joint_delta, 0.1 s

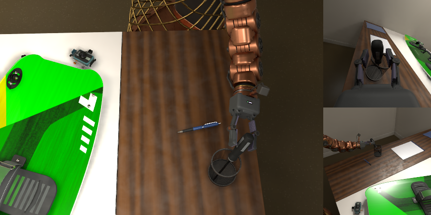R joints -80 23 13 17 25 -17 134, 541 724 142, 80 59 -6, 57 -73 38, 46. Torso joints 533. Camera 954 839 1082, -32 -33 -89, -69 72 -1

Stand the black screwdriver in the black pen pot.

R500500500500500500500504
